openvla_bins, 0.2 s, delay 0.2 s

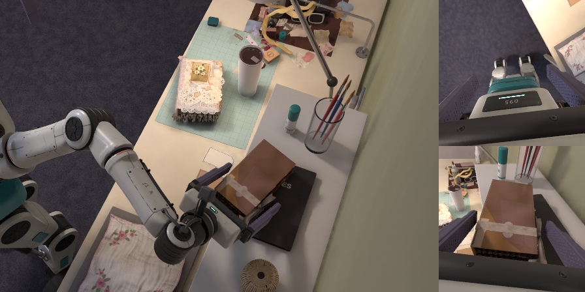R 66 93 1179, 57 -32 76, 74 61 -30, 128. L -472 -338 1273, -2 47 88, 69 65 -33, 128. Camera 1621, 3 -47 -88

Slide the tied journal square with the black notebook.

125 133 127 128 128 128 255 128 128 128 128 128 128 255
